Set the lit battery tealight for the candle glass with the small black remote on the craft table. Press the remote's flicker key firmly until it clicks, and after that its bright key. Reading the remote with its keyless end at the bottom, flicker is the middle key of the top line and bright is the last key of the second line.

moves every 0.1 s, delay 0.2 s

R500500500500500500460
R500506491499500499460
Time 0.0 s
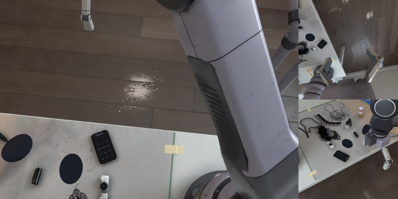C568 R473633352500600500510500599092

R499514477497499497460
R498521466496498495460
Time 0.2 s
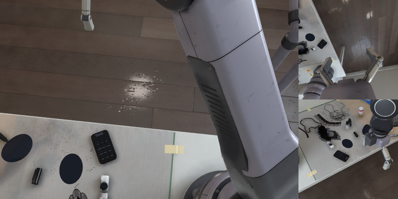C568 R473634351500600499510501599087

R497526460495498494460
R497528459495498494460
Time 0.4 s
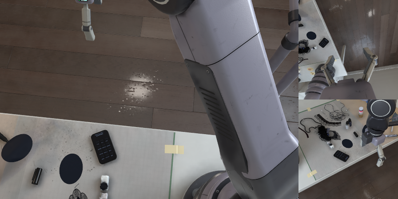C568 R473639343504600496509503600071

R498528459495498494460
R498529459494499494460
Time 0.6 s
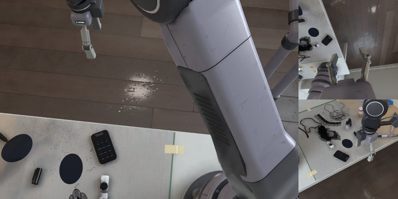C568 R472645334509599493508506599053

R498530460494499494460
R498531461495498494466
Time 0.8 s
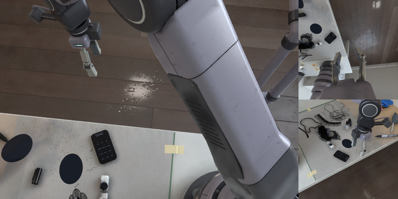C568 R472651325514598489507510599034

R498531462495498494500
R498533463494498494500
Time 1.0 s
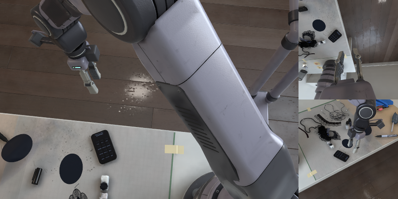C568 R472660314520597485506514599012

R498534464494498494500
R498535465495498494500
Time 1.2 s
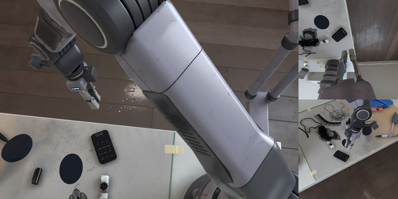C568 R471665308523596482506517598000

R498536466495498494500
R498533471495499495500
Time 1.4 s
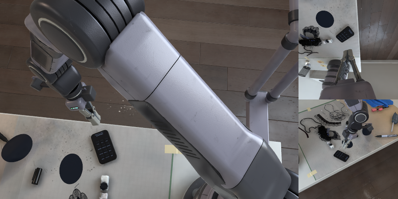C568 R471675298529593478505522597000

R498528477496499496500
R499518486497499497500
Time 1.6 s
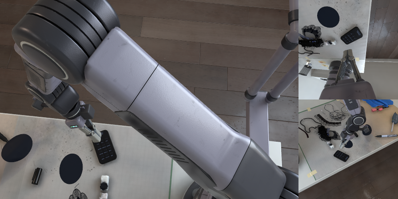C568 R471681294532591475505524597000

R500507495
R500501499
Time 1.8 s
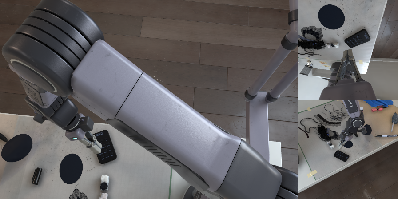C568 R471685290535590474505527596000

hold
hold
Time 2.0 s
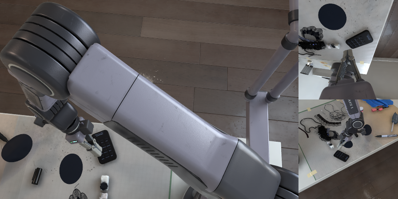C568 R471685290535590473505527596000

R504504500
R511512498
R513516497
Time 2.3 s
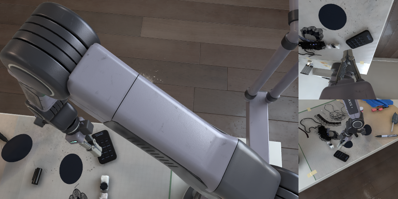C568 R471686290535590473505527596000

R510515498
R506512499
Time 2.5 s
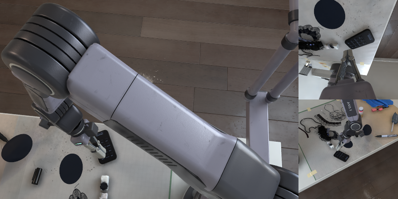C568 R474690289535590473505527596000

R502509500
R500507500
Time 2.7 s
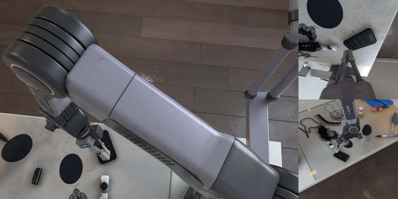C568 R476692289535590473505527596000

R500507500
R500506500
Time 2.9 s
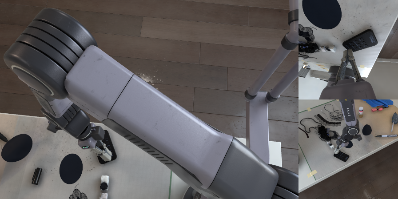C568 R476694289535590473505527596000

hold
hold
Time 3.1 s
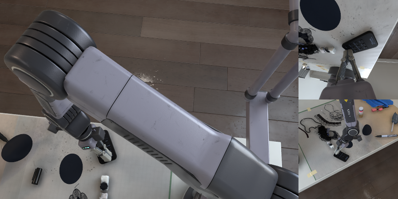C568 R476695289535590473505527596000

R500497500
R499493500
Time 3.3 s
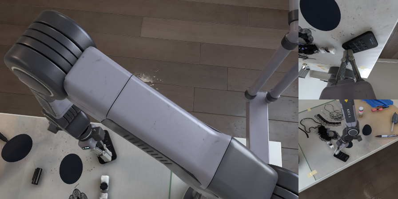C568 R476695289535590473505527596000

R496491502
R492493505
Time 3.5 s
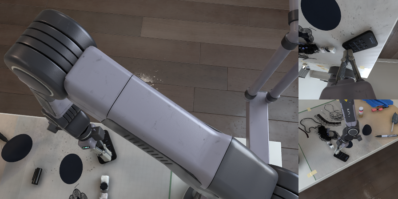C568 R476693289535590473505527596000

R491498505
R492502504
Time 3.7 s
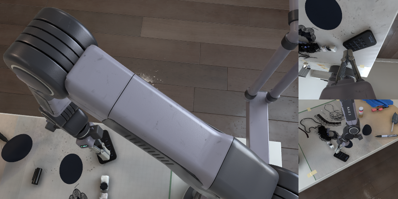C568 R474692290535590473505527596000

R495505502
R498506501
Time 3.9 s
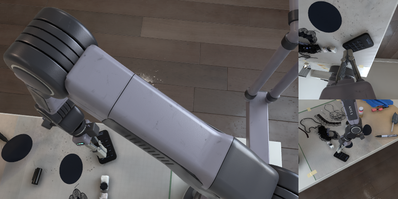C568 R472692291535590473505527596000

R500507500
R501507500
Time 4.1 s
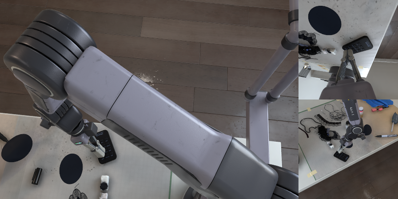C568 R472694291535590473505527596000

R501505500
hold
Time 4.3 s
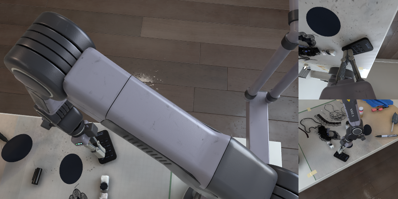C568 R472695291535590473505527596000

hold
R500495500
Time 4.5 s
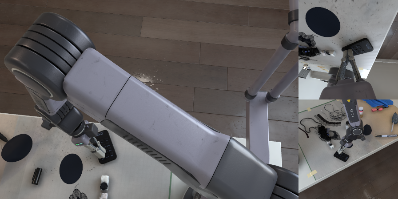C568 R472695291535590473505527596000

R500486500500500500540
R499474501500500500540
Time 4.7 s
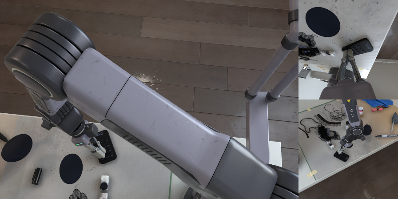C568 R472693291535590473505527596000

R497464503500500500540
R493457505500500500540
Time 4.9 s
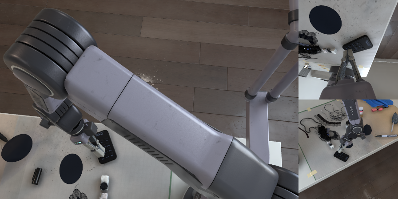C568 R471689291535590473505527596002

R490455507500500500540
R489456508500500500540
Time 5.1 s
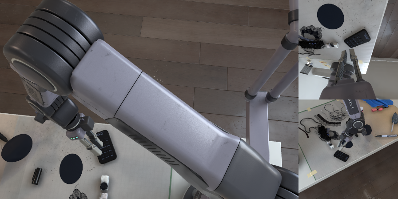C568 R469677293535590474505526596022

R490459508500500500540
R492468507500500499540
